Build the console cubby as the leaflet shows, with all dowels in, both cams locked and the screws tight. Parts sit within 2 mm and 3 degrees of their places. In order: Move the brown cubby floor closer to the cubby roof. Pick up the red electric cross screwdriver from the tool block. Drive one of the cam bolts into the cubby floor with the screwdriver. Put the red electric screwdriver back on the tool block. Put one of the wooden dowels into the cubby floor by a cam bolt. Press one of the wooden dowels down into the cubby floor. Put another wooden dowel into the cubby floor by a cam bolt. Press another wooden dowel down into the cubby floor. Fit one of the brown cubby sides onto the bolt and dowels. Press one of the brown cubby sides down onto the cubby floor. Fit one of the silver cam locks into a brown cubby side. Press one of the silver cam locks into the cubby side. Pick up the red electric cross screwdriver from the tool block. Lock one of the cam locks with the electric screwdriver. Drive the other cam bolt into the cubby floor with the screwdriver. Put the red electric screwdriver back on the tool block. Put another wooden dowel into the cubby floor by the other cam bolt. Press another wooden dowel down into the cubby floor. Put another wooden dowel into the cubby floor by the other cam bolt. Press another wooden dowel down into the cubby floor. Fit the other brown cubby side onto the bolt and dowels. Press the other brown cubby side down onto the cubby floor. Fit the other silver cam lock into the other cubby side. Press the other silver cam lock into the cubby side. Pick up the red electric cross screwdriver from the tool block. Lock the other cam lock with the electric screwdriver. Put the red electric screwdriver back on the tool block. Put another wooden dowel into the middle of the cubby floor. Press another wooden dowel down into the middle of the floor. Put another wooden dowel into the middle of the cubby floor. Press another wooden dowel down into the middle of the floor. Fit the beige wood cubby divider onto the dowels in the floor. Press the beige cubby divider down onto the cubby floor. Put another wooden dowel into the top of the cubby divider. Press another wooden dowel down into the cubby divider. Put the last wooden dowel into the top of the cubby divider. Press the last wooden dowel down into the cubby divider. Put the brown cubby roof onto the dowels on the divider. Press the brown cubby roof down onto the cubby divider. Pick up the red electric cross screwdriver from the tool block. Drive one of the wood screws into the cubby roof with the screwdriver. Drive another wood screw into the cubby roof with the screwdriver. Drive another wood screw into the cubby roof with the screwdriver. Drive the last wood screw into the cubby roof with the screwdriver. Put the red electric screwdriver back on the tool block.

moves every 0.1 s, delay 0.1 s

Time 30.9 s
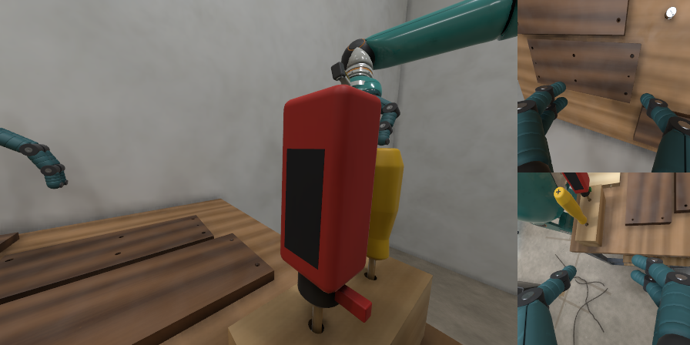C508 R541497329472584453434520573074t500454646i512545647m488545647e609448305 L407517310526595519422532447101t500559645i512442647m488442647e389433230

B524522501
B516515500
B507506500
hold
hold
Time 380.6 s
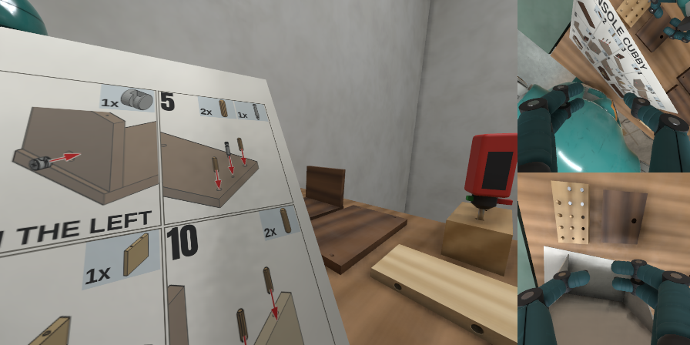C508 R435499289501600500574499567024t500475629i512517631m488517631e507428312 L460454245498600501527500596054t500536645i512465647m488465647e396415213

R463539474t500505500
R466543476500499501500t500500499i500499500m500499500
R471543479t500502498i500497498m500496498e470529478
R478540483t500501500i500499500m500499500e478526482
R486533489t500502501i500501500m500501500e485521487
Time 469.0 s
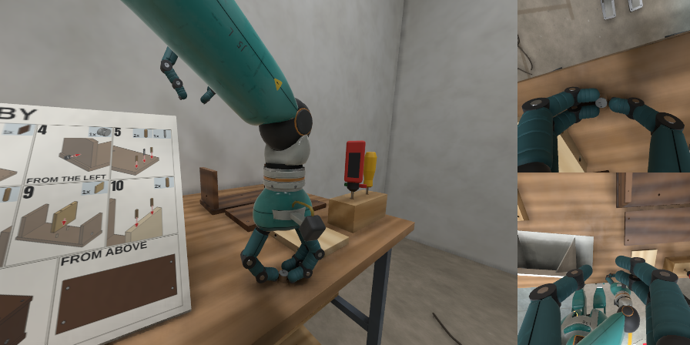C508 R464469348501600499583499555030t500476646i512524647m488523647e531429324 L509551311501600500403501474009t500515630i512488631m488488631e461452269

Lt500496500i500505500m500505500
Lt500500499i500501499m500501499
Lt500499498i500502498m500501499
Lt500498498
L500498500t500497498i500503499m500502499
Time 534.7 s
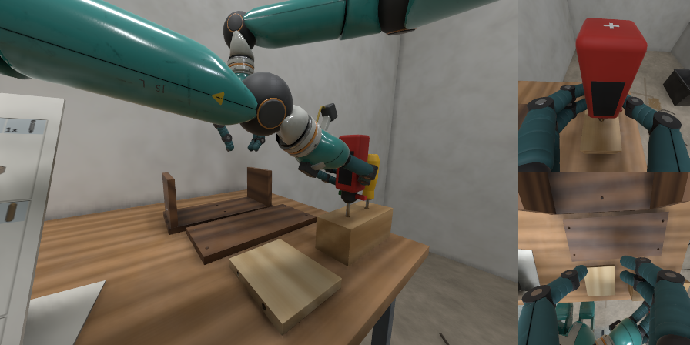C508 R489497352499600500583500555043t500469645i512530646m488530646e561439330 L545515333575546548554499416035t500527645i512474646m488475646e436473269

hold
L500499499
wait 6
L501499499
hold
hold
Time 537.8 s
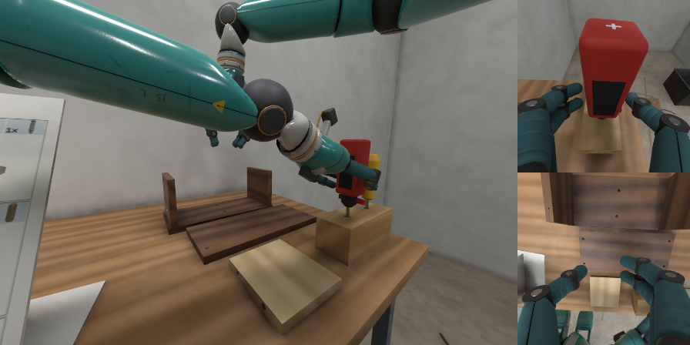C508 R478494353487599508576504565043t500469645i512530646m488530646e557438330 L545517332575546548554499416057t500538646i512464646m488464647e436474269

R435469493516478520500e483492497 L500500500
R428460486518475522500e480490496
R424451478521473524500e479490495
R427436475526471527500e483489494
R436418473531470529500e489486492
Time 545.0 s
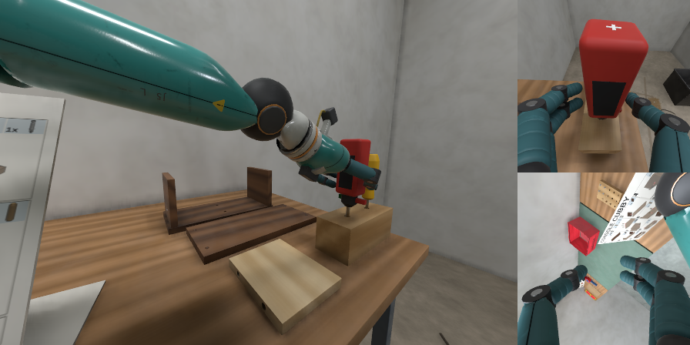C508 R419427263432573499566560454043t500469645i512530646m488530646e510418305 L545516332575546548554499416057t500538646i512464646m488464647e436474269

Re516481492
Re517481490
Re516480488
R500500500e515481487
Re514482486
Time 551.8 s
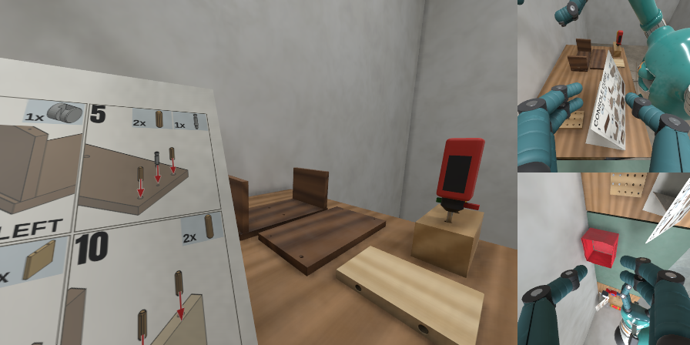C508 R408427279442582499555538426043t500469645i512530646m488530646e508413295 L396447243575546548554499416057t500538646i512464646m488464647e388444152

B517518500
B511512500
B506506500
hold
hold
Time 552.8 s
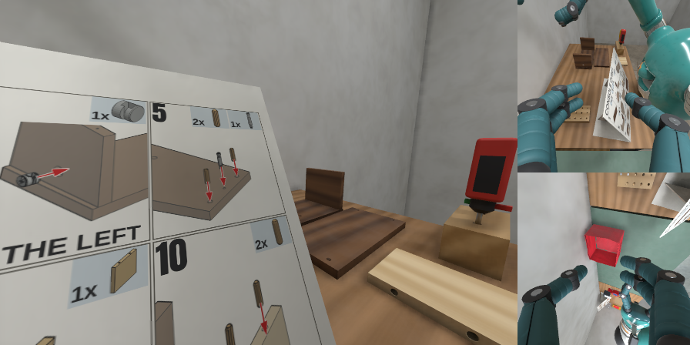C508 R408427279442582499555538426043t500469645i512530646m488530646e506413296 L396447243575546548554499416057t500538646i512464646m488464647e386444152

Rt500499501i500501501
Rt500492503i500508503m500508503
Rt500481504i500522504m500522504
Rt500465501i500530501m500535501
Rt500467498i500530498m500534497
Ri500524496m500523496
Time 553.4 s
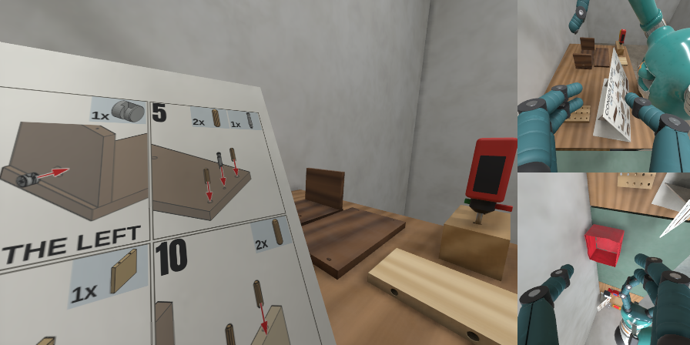C508 R408427279442582499555538426097t500442649i512555650m488557650e506413296 L396447243575546548554499416057t500538646i512464646m488464647e386444152

Rt500488497
hold
Rt500497499
R500502500t500505500i500495500m500495500
R498508502498503499500t500512500i500488500m500488500
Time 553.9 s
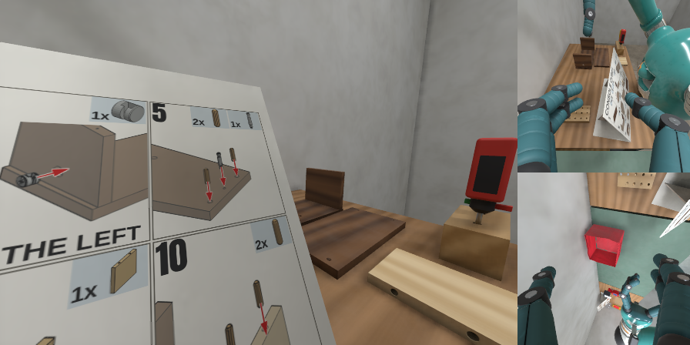C508 R408427279442582499555538426126t500425646i512573647m488573647e506413296 L396447243575546548554499416057t500538646i512464646m488464647e386444152

R496516506495507497500t500512500i500488500m500488500
R494530510492513494500t500510499i500489499m500489499
R492544513489519492500t500507500i500489500m500489500
R490553513487523491500t500505500i500488500m500489500
R490557513487525490500t500505500i500488500m500488500
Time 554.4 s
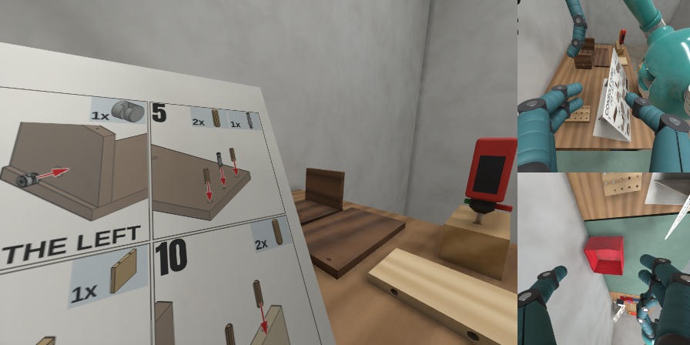C508 R405443284450587500539522411096t500441646i512554647m488554647e503417298 L396447243575546548554499416057t500538646i512464646m488464647e386444152

R491559512488525489500t500507500i500488496m500488496
R493559510489526489500t500508499i500488490m500488491
R495560508490527490500t500509500i500487485m500487485
R496560505491527490500t500509497i500489488m500489488
R498561502492528490500t500509493i500490494m500490493
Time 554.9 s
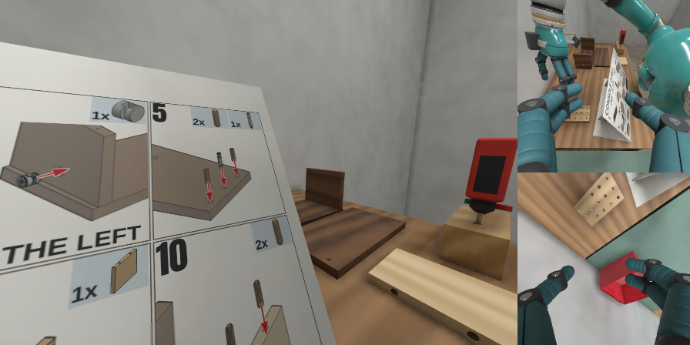C508 R401476290469595500492497400063t500452645i512533634m488533635e493430299 L396447243575546548554499416057t500538646i512464646m488464647e386444152

R499561500494528490500t500509489i500490498m500490498
R501560497495528489500t500512487i500488499m500488499
R504560493495529490500t500511491i500495500m500495500
R507559489497529490500t500509495i500495500m500495500
R508556486498527490500t500506499i500497500m500496500
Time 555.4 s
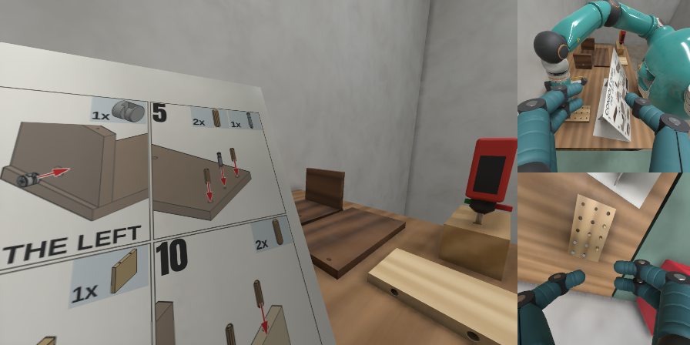C508 R402510288488599500441493420033t500470630i512520631m488520631e483445296 L396447243575546548554499416057t500538646i512464646m488464647e386444152

R508548486499523492500t500505500i500497500m500497500
R508539489500518494500t500508500
R505528493500509497500
R501518498t500505500
R500509500500500500500t500500499i500498499m500498499
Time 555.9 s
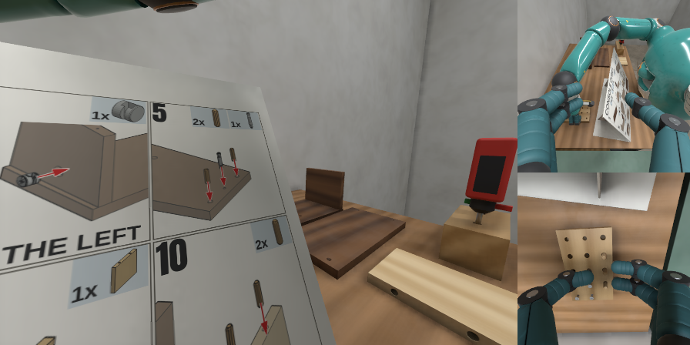C508 R405532283500600500418500443020t500480630i512517631m488517631e478457291 L396447243575546548554499416057t500538646i512464646m488464647e386444152

Rt500503498i500496498m500496498
R500500500t500501499i500499499m500499499
Rt500504498i500498499m500497499
R500501500t500501501i500502501m500502501
R500504500
R500509500
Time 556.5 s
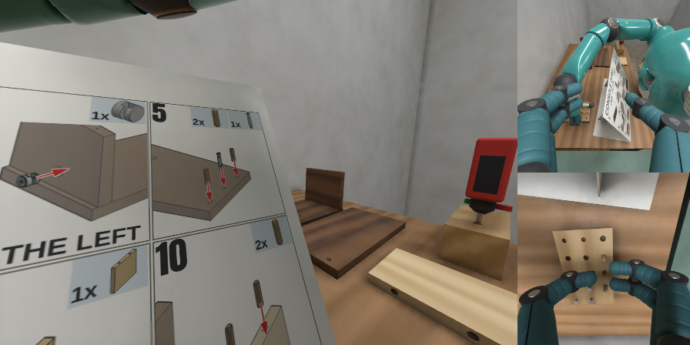C508 R405533283500600500418500443013t500483628i512514629m488514629e477458291 L396447243575546548554499416057t500538646i512464646m488464647e386444152

R500513500
R500515500
R500514500
R499513500
R500510500
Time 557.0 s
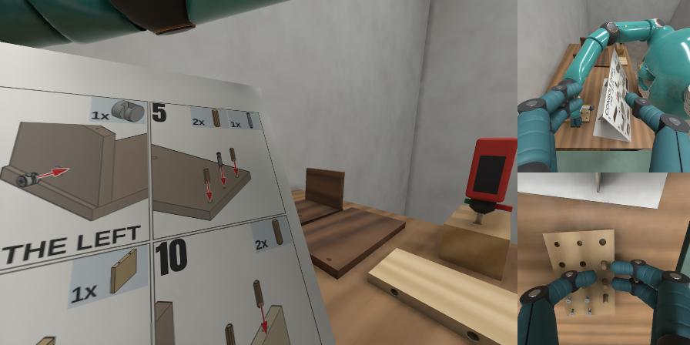C508 R405540283500600500418500443016t500483629i512516630m488516630e477462291 L396447243575546548554499416057t500538646i512464646m488464647e386444152

R500506500
hold
hold
R500500500
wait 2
R501500501
Rt500504500i500496500m500496500
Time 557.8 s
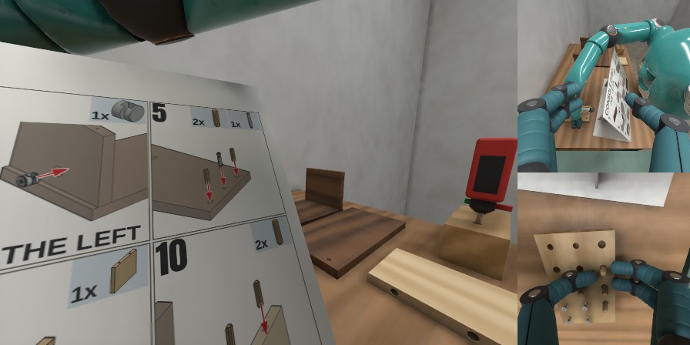C508 R405543283500600500418500443016t500483629i512516630m488516630e476465290 L396447243575546548554499416057t500538646i512464646m488464647e386444152

R500500500t500505500
Ri500495500m500495500
Rt500503500i500496500m500496500
Rt500500499i500499500m500499500
Rt500501500i500498500m500498500
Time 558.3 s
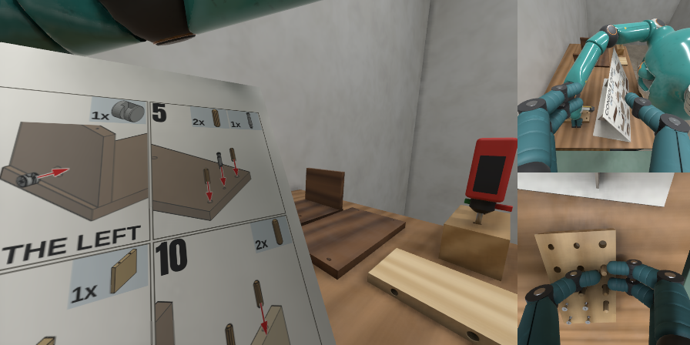C508 R405543283500600500418500443006t500488629i512511630m488511630e476464291 L396447243575546548554499416057t500538646i512464646m488464647e386444152

Ri500499500m500499500
Rt500502499i500498499m500498499
Rt500501500i500499500m500499500
Rt500502499i500498499m500498499
Rt500503499i500497499m500497499
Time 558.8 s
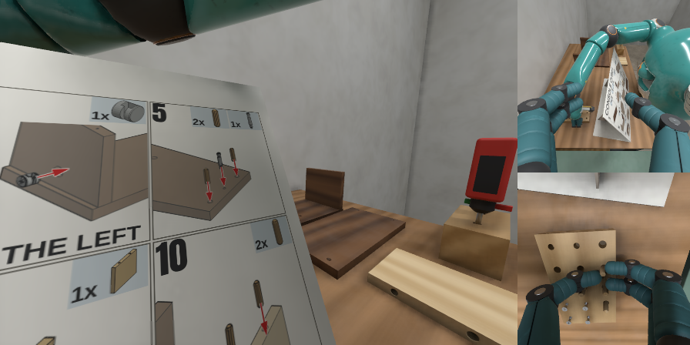C508 R405543283500600500418500443003t500489629i512510630m488509630e476464291 L396447243575546548554499416057t500538646i512464646m488464647e386444152

R500496500t500504498
R500491500i500496499
R500487500t500502499i500497499
R500486500t500501500
R500486501m500501501
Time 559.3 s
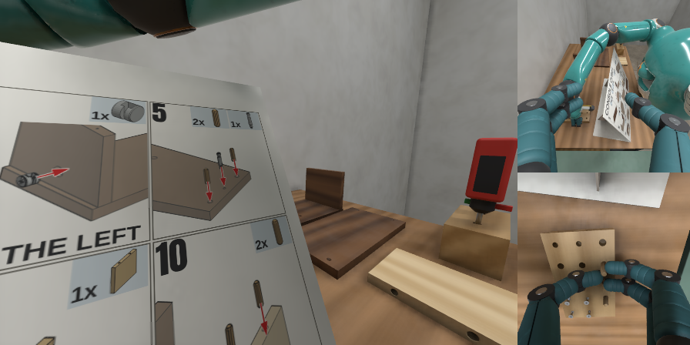C508 R405540283500600500418500443001t500490629i512509631m488507629e477462291 L396447243575546548554499416057t500538646i512464646m488464647e386444152

R500486501t500501500i500498499
R500491500t500499500
hold
Rm500501500
hold
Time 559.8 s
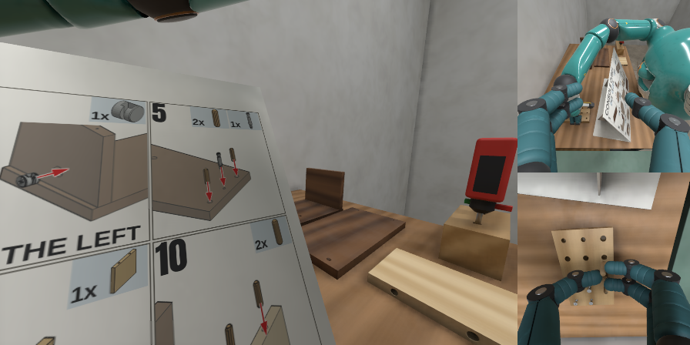C508 R405534283500600500418500443002t500489629i512509631m488507630e477459291 L396447243575546548554499416057t500538646i512464646m488464647e386444152

R501499501i500499500
R504495503500497500500
R510488507500492500500e509484511
R520478515499486500500
R530469522499480500500
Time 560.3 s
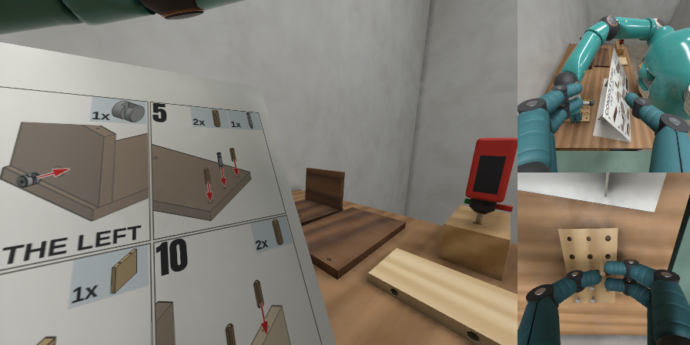C508 R408532284500600500421500438002t500489629i512509631m488508630e479456294 L396447243575546548554499416057t500538646i512464646m488464647e386444152

R538467527500476500500
R543467530500474500500
R546470531499473499500
R548474533500473499500
R549478534500473499500
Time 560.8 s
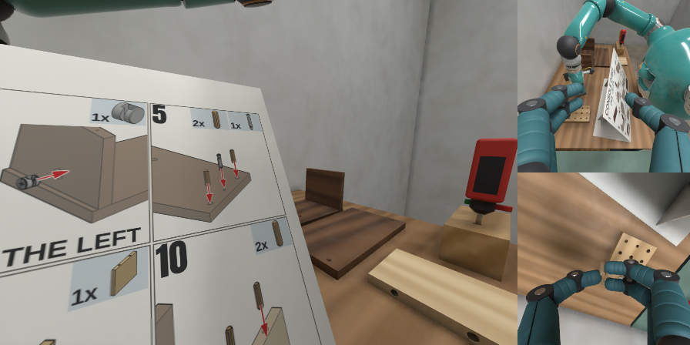C508 R429515299499600500456499410002t500489629i512509631m488508630e500440313 L396447243575546548554499416057t500538646i512464646m488464647e386444152

R550481535500473499500 L501500500
R551485535499473499500
R552487535499473499500
R552490535500474499500
R551492535500474499500e554501510
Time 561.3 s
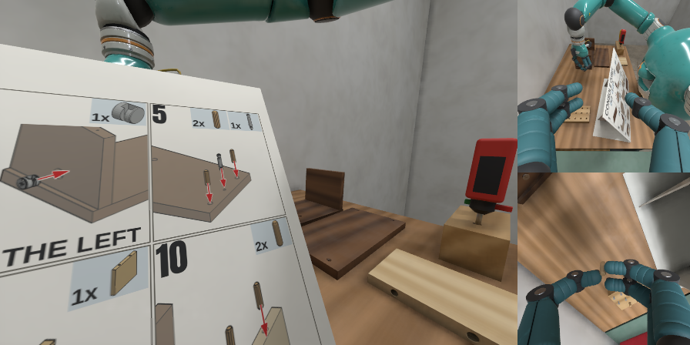C508 R457505317499600500506500400002t500489629i512509631m488508630e530437327 L396447243575546548554499416057t500538646i512464646m488464647e386444152

R552494536500473499500e553503506 L501500500
R552495536500473499500e552506503
R552497535500473499500e550508500
R553498535500473499500e549509497 L500499500
R552500535500473499500e546509494
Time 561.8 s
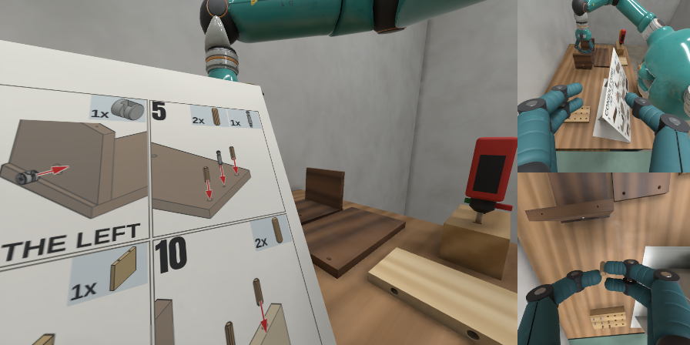C508 R485502337499600500554500416002t500489629i512509631m488508630e559439330 L396447243575546548554499416057t500538646i512464646m488464647e386444152

R552501536500473500500e543508491
R552504535500473500500
R553506535500473499500 L501500500
R552509535500473499500
R550514534500472500500
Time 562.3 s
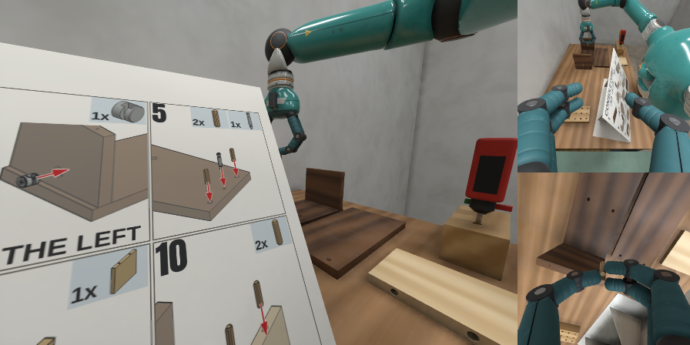C508 R515503356500600500588500452002t500489629i512509631m488508630e582444325 L397447243575546548554499416057t500538646i512464646m488464647e386444152

R547524531500472500500
R540534526500472500500
R520546513500472500500e504508500
R500554500501473500500 L500500500
R487549490501476500500
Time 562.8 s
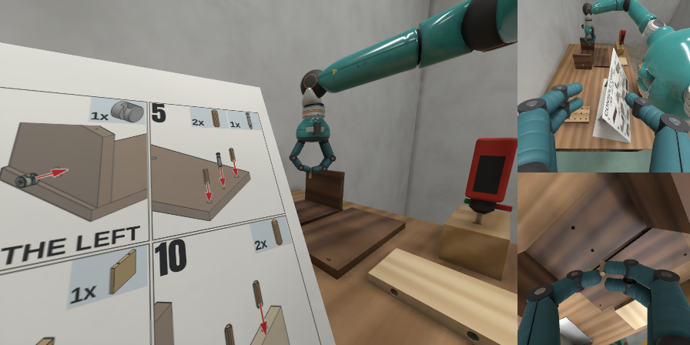C508 R536519370499600499600501502002t500489629i512509631m488508630e591450322 L397447243575546548554499416057t500538646i512464646m488464647e386444152

R483540487500482500500
R488528492500490500500
R496519497
R500510499
hold
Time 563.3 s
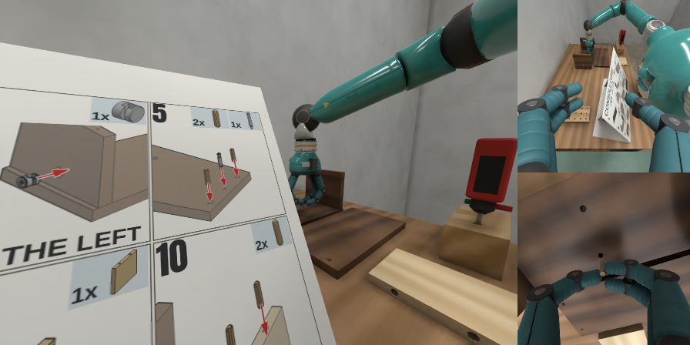C508 R531539366500600499595500530002t500489629i512509631m488508630e587455326 L397447243575546548554499416057t500538646i512464646m488464647e386444152

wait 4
L501500500
hold
hold
hold
R498503501501500500500
R496506502502500500500
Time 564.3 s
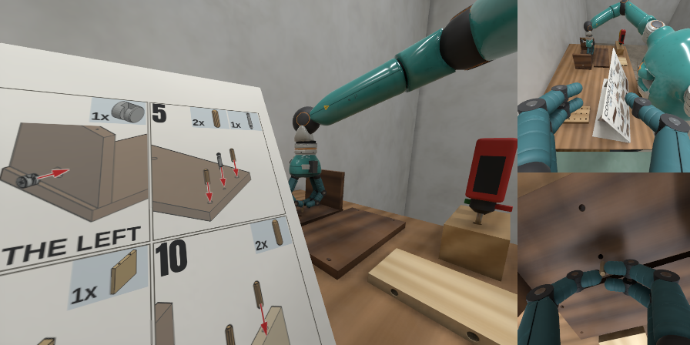C508 R531540366500600500596500529002t500489629i512509631m488508630e587455326 L397447243575546548554499416057t500538646i512464646m488464647e386444152

R497507502502500500500
R499505501
R500504500
R500503500
R500503500
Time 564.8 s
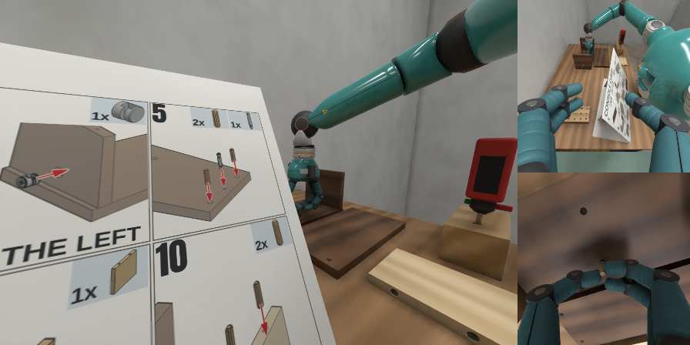C508 R530543367500600502596499529002t500489629i512509631m488508630e586456327 L397447243575546548554499416057t500538646i512464646m488464647e386444152

R500504500
R500504500
R500504500
R500503500
hold
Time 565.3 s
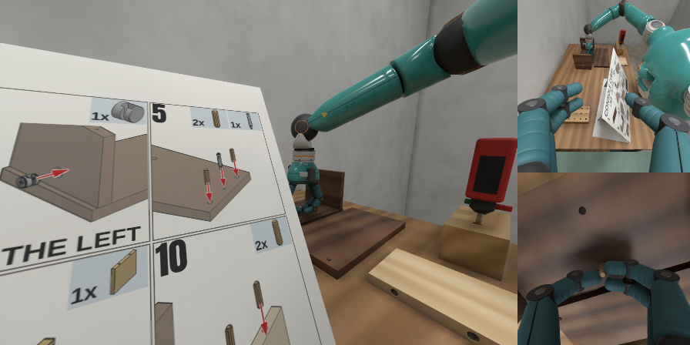C508 R530544367500600502596500529002t500489629i512509631m488508630e586457327 L397447243575546548554499416057t500538646i512464646m488464647e386444152

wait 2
Ri500500499
Rt500499500i500501500m500501500
Rt500497500i500502500m500503500
Rt500496500i500504500m500504500
Rt500495500i500505500m500505500
Ri500506500m500505500
hold
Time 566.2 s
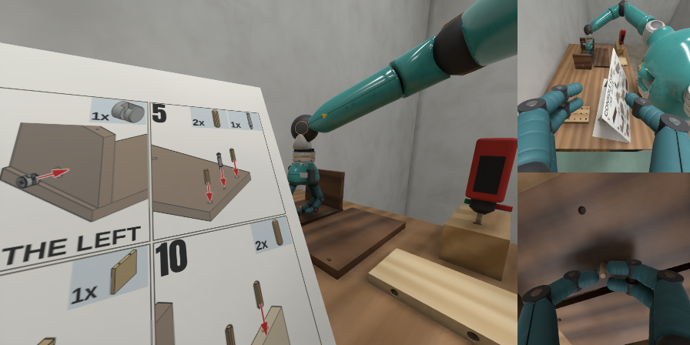C508 R530545367500600502596499529010t500485629i512512631m488512630e586457327 L397447243575546548554499416057t500538646i512464646m488464647e386444152

Rm500503501
hold
R500499500
R500495500
R501490500499500500500
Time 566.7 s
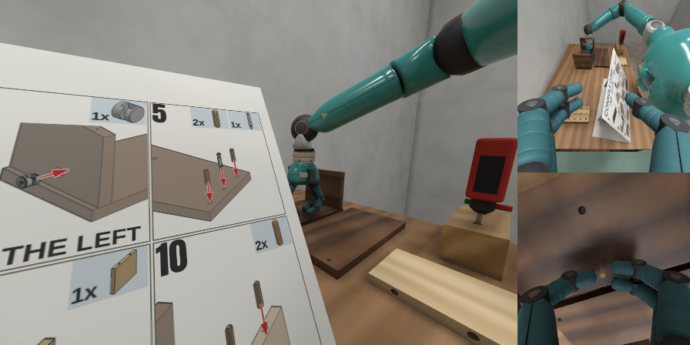C508 R530544367500600502596499529016t500483629i512517631m488516631e586457327 L397447243575546548554499416057t500538646i512464646m488464647e386444152

R502487502
R504487504499500500500
R508492506
R511499507
R508505505
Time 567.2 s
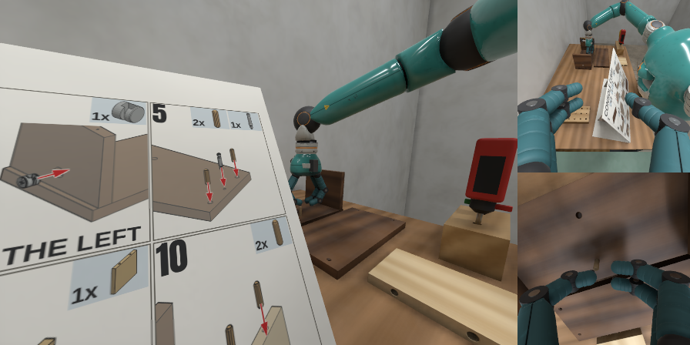C508 R532539369500600501596500530016t500483629i512517631m488516631e587455326 L397447243575546548554499416057t500538646i512464646m488464647e386444152

R503507502e497498501
R500508500e496499502
R500508500
R501510500t500499502
R501511501t500498503
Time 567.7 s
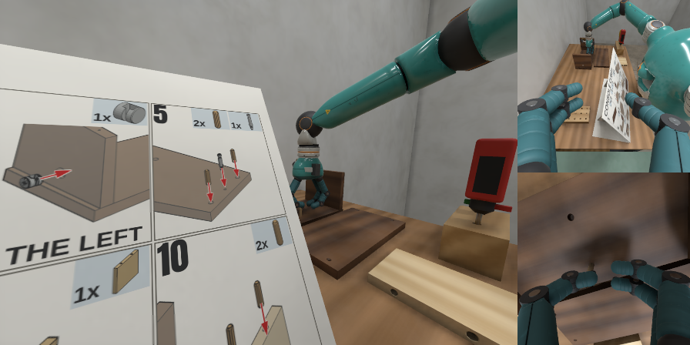C508 R533542370499600501596500529015t500484627i512517631m488516631e587456326 L397447243575546548554499416057t500538646i512464646m488464647e386444152

R502511501t500497504
R502511501499500499500
R503512501t500496506
R503512501t500495506
Rt500494507
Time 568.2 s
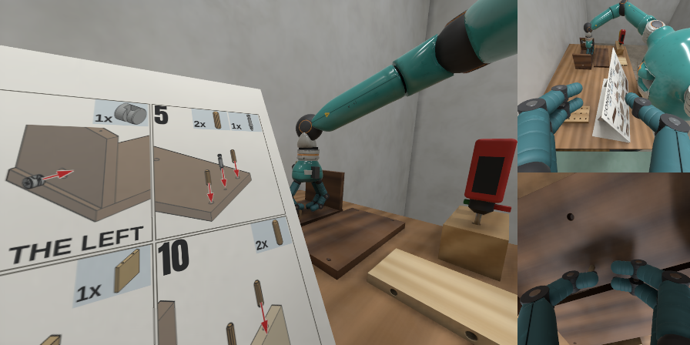C508 R533544370498600500595501530014t500485626i512517631m488516631e586456327 L397447243575546548554499416057t500538646i512464646m488464647e386444152

Rt500493508
hold
Rt500492509
Rt500492509
Rt500491509
R502510501t500491510
R502504501t500490510
R502496500500500498500
R498485499500498499500
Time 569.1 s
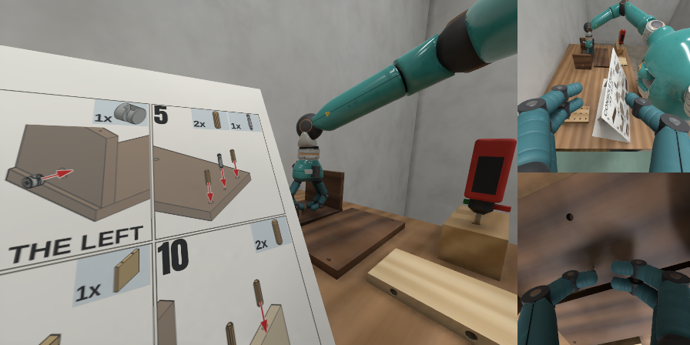C508 R534543370499600500595501530016t500483630i512517631m488516631e587456327 L397447243575546548554499416057t500538646i512464646m488464647e386444152

R492473496500496499500
R485460491500491499500t500502497
R479453486500486500500t500506494
R474451483500484500500t500506494
R470452480500484499500t500504496e489484501
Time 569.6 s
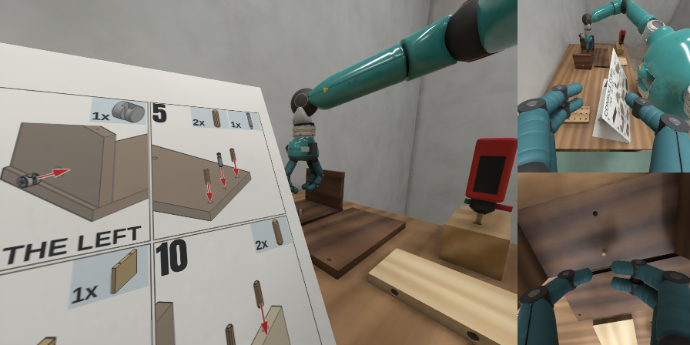C508 R528526366499600500591500542021t500478633i512517631m488516631e588452325 L397447243575546548554499416057t500538646i512464646m488464647e386444152

R467455477500484499500
R466458475499483500500
R464462472499483500500
R462465469499484500500
R460469467499489500500
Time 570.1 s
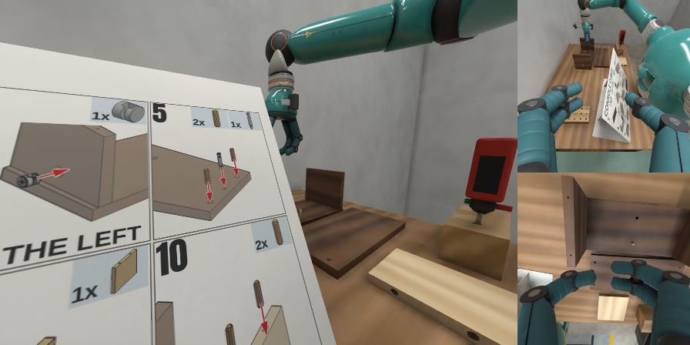C508 R510501353500600501573500569017t500482629i512517631m488516631e580444326 L397447243575546548554499416057t500538646i512464646m488464647e386444152

R459472466500494500500e467484504
R458477464e464482502
R457481462
R456485461
R456488460
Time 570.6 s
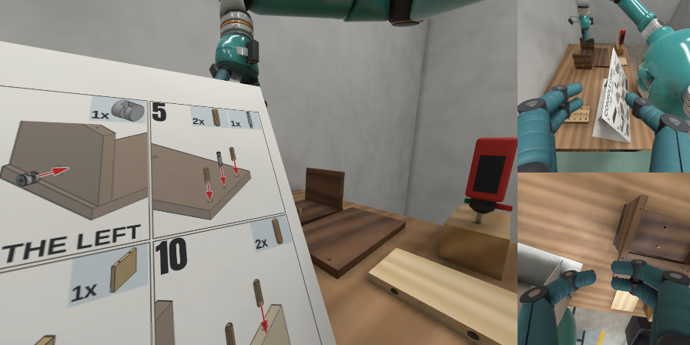C508 R487487334500600501564500577017t500482629i512517631m488516631e561436328 L397447243575546548554499416057t500538646i512464646m488464647e386444152

R456492459e455487494
R456495459e455487491
R455499461e452493490
R453502463e450496487
R451507467e448500484
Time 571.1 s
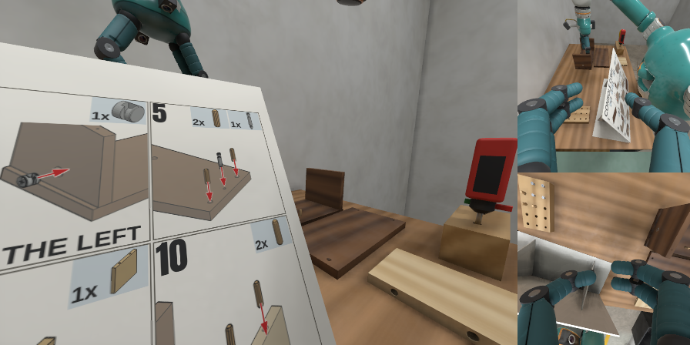C508 R463483312500600501564500576017t500482629i512517631m488516631e535430325 L397447243575546548554499416057t500538646i512464646m488464647e386444152

R448510471e449503481
R448515474e448509479
R449520476e450512476
R451526478
R453532481
